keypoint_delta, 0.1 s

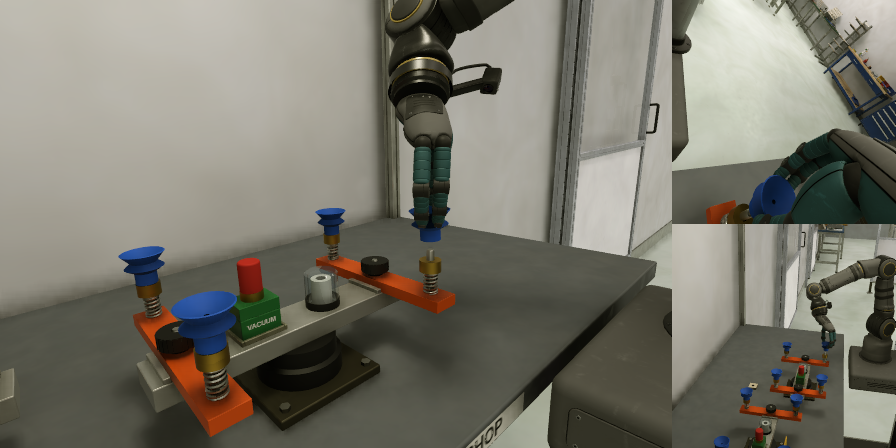R 90 81 371, 0 100 0, -23 0 -97, 32, tips 13 18 104, 18 62 105, 3 63 105. Base. Camera 247, -1 23 97, 100 6 0

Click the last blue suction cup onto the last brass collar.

R502501501495501485502500516t500508498i500496499m500496499
